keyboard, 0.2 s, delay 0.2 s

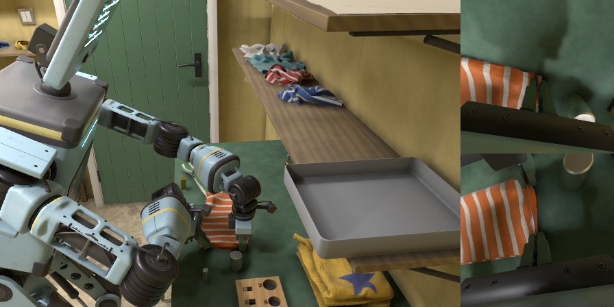R -75 781 880, 48 87 9, 0 10 -99, 3. L 38 785 878, -1 100 5, 0 5 -100, 6. Base. Camera 1600, 0 47 88, 100 0 0

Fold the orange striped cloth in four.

R> x3 L> x5
